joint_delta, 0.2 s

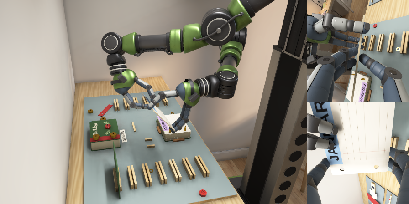R joints -59 10 75 87 57 101, 525 166 1033, 76 7 -65, -65 4 -76, 104, tips 0 -60 146, 12 61 147, -12 61 147. L joints -22 43 41 154 97 7, 557 113 1058, -66 52 -55, 70 15 -70, 2, tips 0 10 145, 12 -8 148, -12 -9 146. Torso joints 817. Base. Camera 726 867 1484, -21 -85 -48, -97 23 1

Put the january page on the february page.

R491497489492510516485t500515501i500487501m500488501 L502512488500499499511t500507500i500491499m500493500 B500500500
